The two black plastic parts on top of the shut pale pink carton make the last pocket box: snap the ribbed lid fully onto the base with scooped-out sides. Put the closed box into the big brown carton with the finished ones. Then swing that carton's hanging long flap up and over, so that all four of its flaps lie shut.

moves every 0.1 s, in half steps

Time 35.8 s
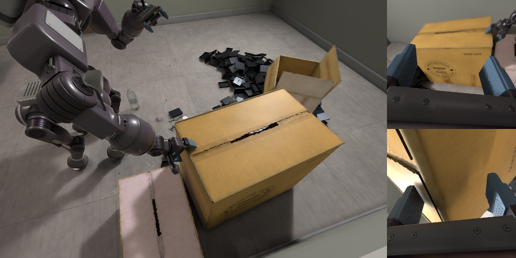C551 R490687366565570528435571472094e423577336 L455601500562508422427540445094e372657568

R495490497
R491476495
R481456495
R470442498
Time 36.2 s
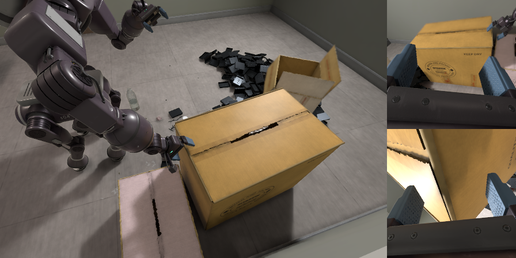C551 R486681364565571528435571472094e425570336 L455601500562508422427540445094e372657568

R456430500
R446424500
R440424500
R445428499500498500500
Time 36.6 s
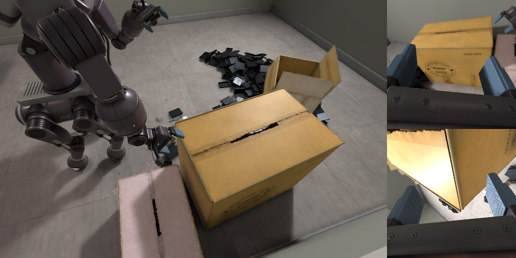C551 R475665364565571527435571472094e437548347 L455601500562508422427540445094e372657568

R455440498
R467456498
R483478498
R494492499
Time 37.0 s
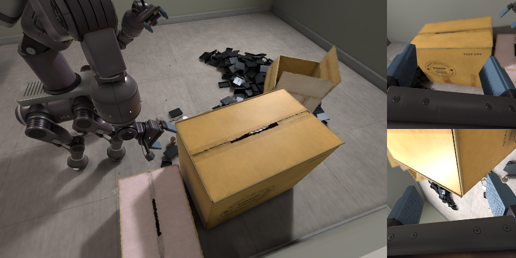C551 R469657363565571528435571472094e444538356 L455601500562508422427540445094e372657568

hold
hold
hold
hold
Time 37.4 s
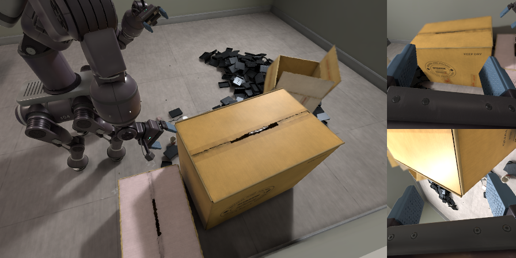C551 R469657363565571528435571472094e444538356 L455601500562508422427540445094e372657568

hold
hold
hold
hold
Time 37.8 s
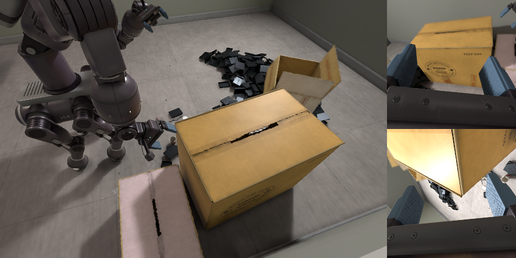C551 R469657363565571528435571472094e444538356 L455601500562508422427540445094e372657568

done
